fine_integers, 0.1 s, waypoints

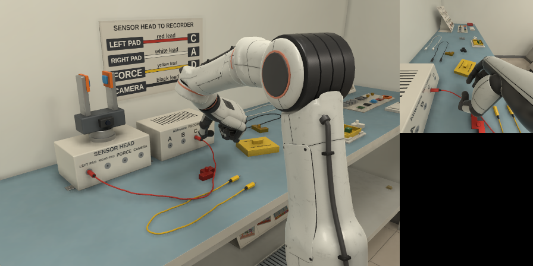R 517 -474 99, 42 -29 -86, -57 -82 0, 14, tips 24 41 154, 24 92 156, 9 62 105, -14 57 94, -30 55 85. Base. Camera 9 413 488, 51 -79 -35, -84 -54 -1
51710,-47368,9937,27509,-8628,7570,1443,2375,4129,15419,2448,9214,15644,889,6189,10535,-1374,5696,9428,-2994,5526,8480,0,0,0

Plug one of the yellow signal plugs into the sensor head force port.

47477,-44194,9833,26043,-11396,7019,1429,2384,4140,15422,2394,9223,15630,880,6130,10505,-1377,5703,9357,-2975,5614,8457,-31,29,0
